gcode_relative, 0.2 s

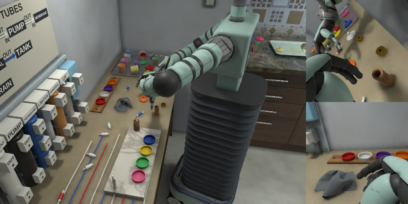R 433 112 951, -8 78 -62, 100 10 0, 47, tips 13 -2 104, 13 80 105, 5 37 62. L 309 253 959, 0 0 -100, -45 89 0, 47, tips 12 -9 104, 20 -69 105, 6 -69 105. Base. Camera -149 1184 1727, 35 -73 -59, -90 -44 0

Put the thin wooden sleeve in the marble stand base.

T1 G91 G1 X0.0 Y0.0 Z0.0 A0.0 B0.0 C0.0 S47.6
T2 G91 G1 X-4.9 Y-25.7 Z-8.8 A0.1 B0.0 C-6.5 S47.0
